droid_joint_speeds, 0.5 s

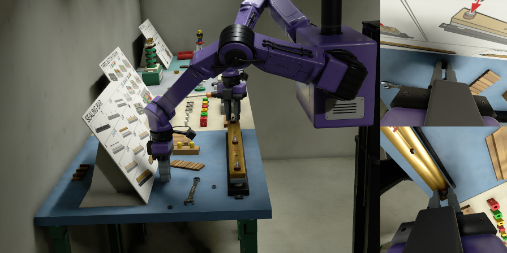R joints 151 44 20 139 -56 -59 11, 346 -217 88, 0 0 -100, 92 -40 0, 22. L joints 115 6 29 77 -24 -57 46, 568 119 13, 0 0 -100, -10 -99 0, 12. Torso joints 709. Base. Camera 400 1592 655, 5 -95 -31, -100 -4 -6

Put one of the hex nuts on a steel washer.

[0.14, 0.02, 0.05, -0.04, 0.25, -0.16, -0.09, 0.72, 0.22, 0.03, 0.03, 0.11, 0.11, -0.14, 0.05, 0.91, 0.000, 0.000, 0.000, 0.000]
